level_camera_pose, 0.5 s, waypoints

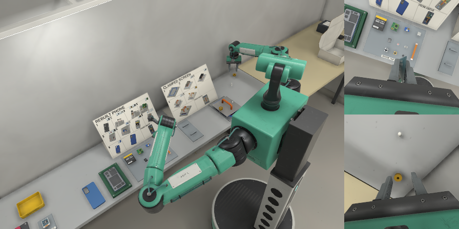R 367 1273 1715, 1 100 -1, -99 1 11, 45. L -175 1121 924, -29 91 29, 71 1 71, 11. Base. Camera 1357, -7 71 70, 100 9 0
R592818679501600499401501511045 L456780481471591529571501571011 B500500500

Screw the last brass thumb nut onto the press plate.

R595822687501600499402500479045 L456780481471591529571500571010
